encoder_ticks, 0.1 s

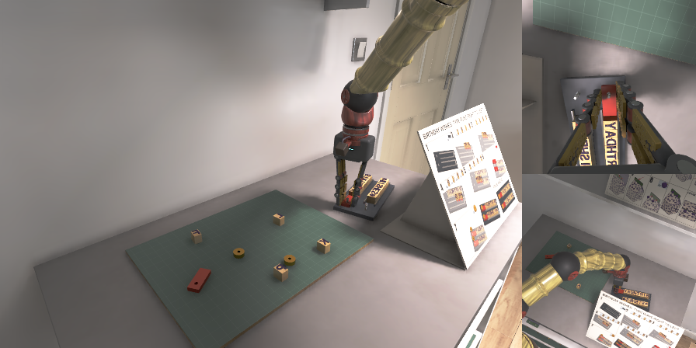R joints 34 43 25 67 -1 44 51, 612 -392 36, 0 -1 -100, 100 10 0, 24. Torso joints 244. Base. Camera 307 345 445, 59 -70 -40, -77 -64 -1
2434,2538,2336,2811,2042,2550,2627,24,244,0,0,2048

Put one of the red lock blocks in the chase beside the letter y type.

2434,2540,2335,2810,2042,2550,2632,34,244,0,0,2048
